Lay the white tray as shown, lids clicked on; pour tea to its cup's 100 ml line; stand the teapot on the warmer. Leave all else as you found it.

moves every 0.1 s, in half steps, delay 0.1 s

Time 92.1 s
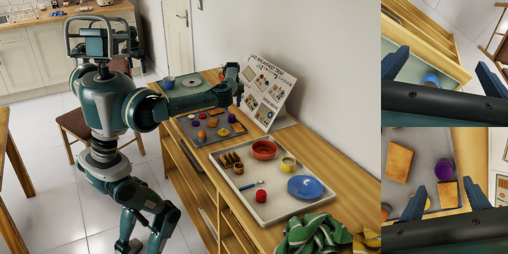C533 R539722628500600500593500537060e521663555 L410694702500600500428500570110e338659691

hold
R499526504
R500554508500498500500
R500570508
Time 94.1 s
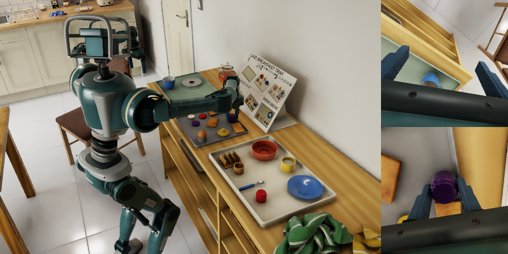C533 R539740629500600500593500537041e521672558 L410694702500600500428500570110e339659692

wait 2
R500484500
R497466505
R487440522500498500500
R473424540500494500500
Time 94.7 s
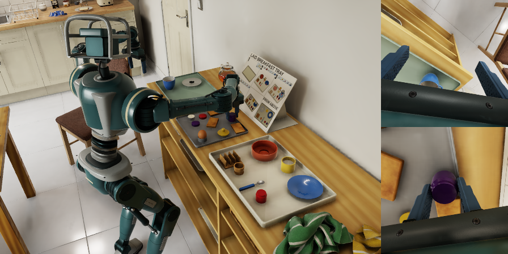C533 R539737629500600500593500537041e521670558 L410694702500600500428500570110e339659692

R471426547500494500500
R474444542500494500500
R486470524
hold
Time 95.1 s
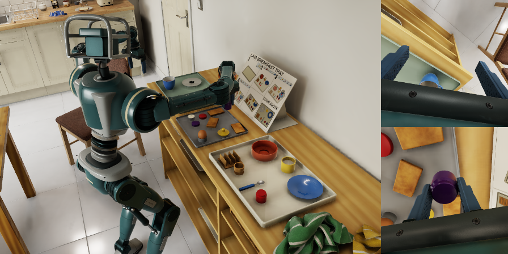C533 R534722638500600500591500541041e518664565 L410694702500600500428500570110e339659692

R500500500
R500500500
B500500499
B500498494
B500493485
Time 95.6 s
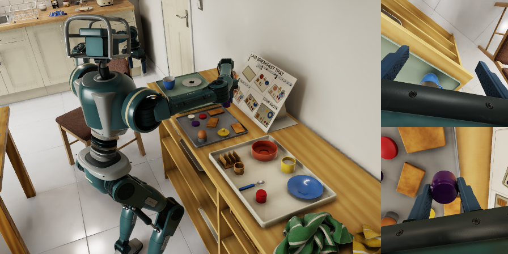C533 R533721639500600500591500541041e518664566 L410694702500600500429500570110e339659692

B500488473
B500483462
B499479452
B499476443
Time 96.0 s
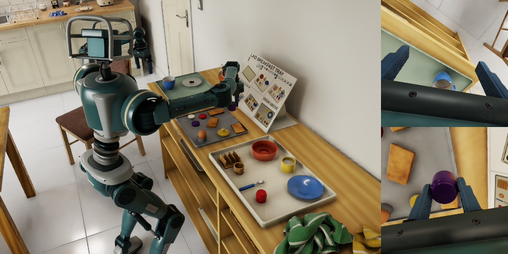C533 R539721629500600500593500536041e521664554 L420694699500600500433500574110e351659692

B498473435
B498470429
B498467425
B498466422
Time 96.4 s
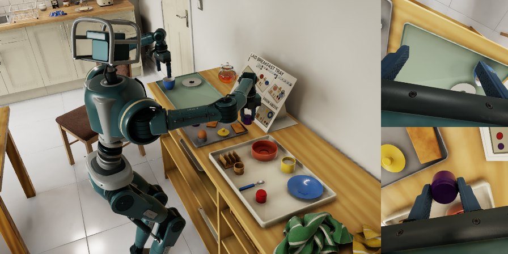C533 R556721589500600500599500517041e523664522 L454694682500600500449500586110e382659690

B498466420
B497466419
B497467421
B498468425
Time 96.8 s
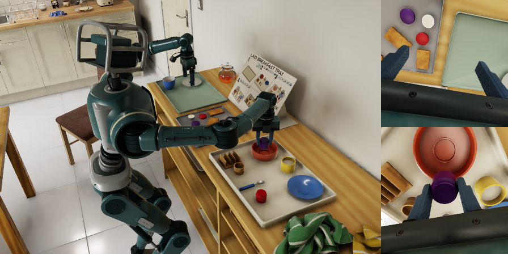C533 R565721546500600500600500496041e517664482 L484694658500600500468500595110e420659678

B499470431
B499473437
B499477445
B499480454
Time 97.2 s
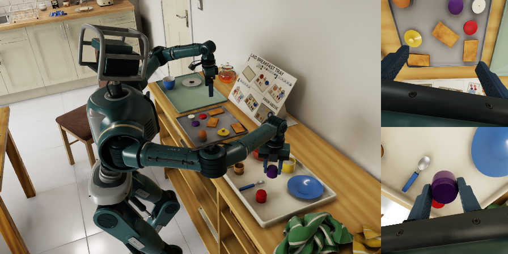C533 R564721494500600500596500472041e505664448 L512694622500600500491500600110e450659661

B499484464
B499489474
B500495486
hold
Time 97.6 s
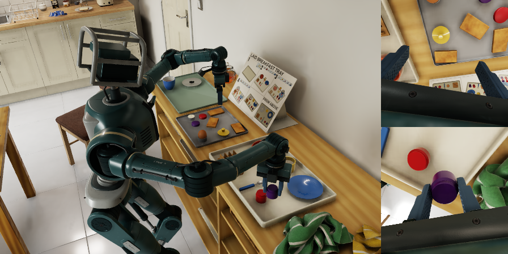C533 R559721470500600500592500461041e495664432 L522694603500600500503500600110e465659649

hold
hold
hold
hold
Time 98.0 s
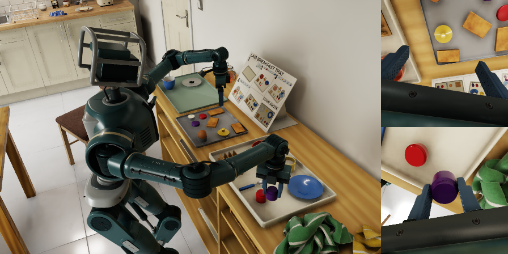C533 R558721469500600500592500461041e494664431 L522694603500600500503500600110e466659648

hold
hold
R500516498
R501534498
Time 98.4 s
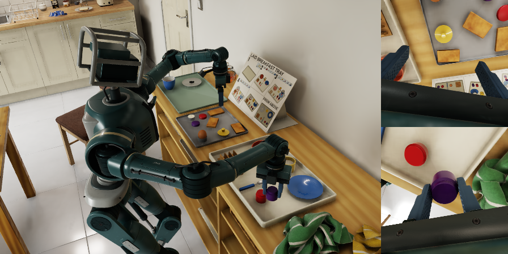C533 R558721469500600500592500461041e494664431 L522694603500600500503500600110e466659648

R503550495
R503556495
R500556498
R500546500
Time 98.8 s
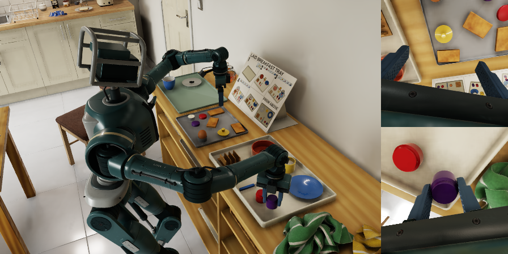C533 R559730468500600500592500461041e494668431 L522694603500600500503500600110e466659648

R500534500
R500524500500502500515
R500512500
hold
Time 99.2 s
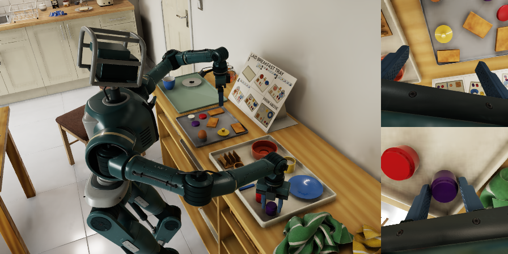C533 R559739468500600500592500460046e494672432 L522694603500600500503500600110e466659648

hold
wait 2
R500468500
R501436506502500500540
R515430542507498496540
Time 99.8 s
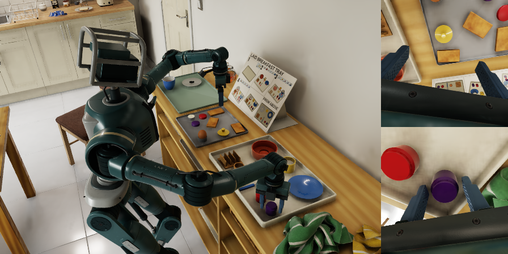C533 R559737468500600500592500460056e494671432 L522694603500600500503500600110e466659648

R527444582513498495540
R537454604517498494534
R538460608519498493500
R538468610518498491500
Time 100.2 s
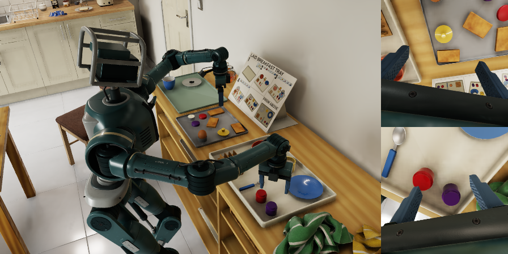C533 R563725480503600507592500461079e498667439 L522694603500600500503500600110e466659648

R537474606518498491500
R531484587515500492500
R522492562511500495500
R510498532507500496500
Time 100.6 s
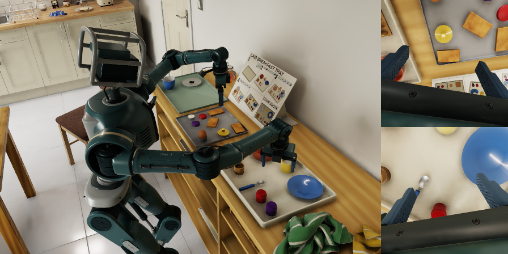C533 R571719502508598520593500462100e502667455 L522694603500600500503500600110e466659648

hold
hold
hold
B500501501
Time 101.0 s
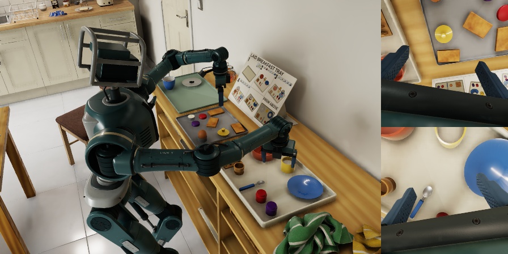C533 R572718508510597524592500462100e502667458 L522694603500600500503500600110e466659648

B500503507
B499508518
R500500502 B498513532
B497519545
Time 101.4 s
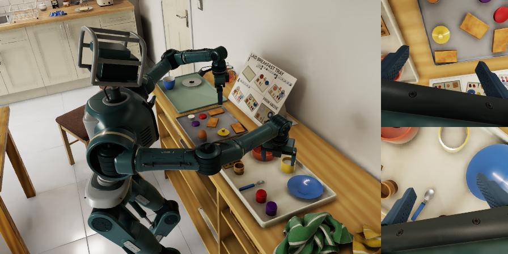C533 R573718511510597524593500463100e504667461 L521694605500600500502500600110e463659651

B497524556
B496528564
B496530570
B495531574
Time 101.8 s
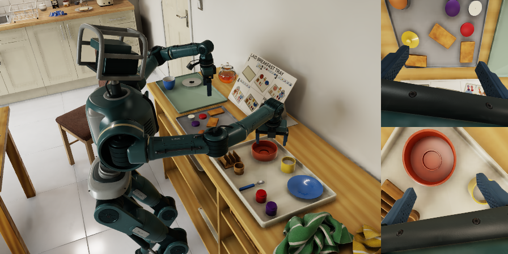C533 R572718542506597525597500477100e511667486 L508694628500600500488500599110e441659667

B495532577
B495532576
B495531572
R500500500 B496528566
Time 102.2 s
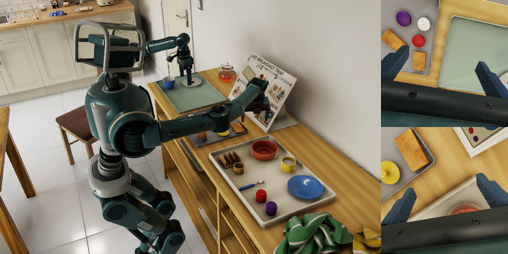C533 R562718590500597526600500499100e515667522 L480694659500600500466500594110e406659683

R500500498500500500500 B496524558
B497520548
B498516537
B499510524
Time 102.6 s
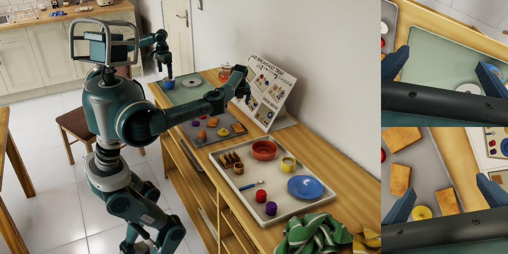C533 R543718631495597525598500519100e512667550 L449694682500600500448500585110e377659689

R502500500 B500504511
B501503508
B504506516
B507511530
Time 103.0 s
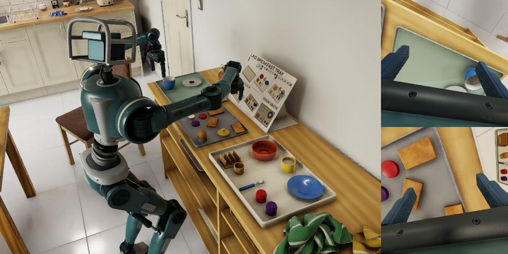C533 R538718640494597525597500524100e510667558 L441694687500600500444500583110e368659690

B509516544
B511521555
B513525564
B514527571
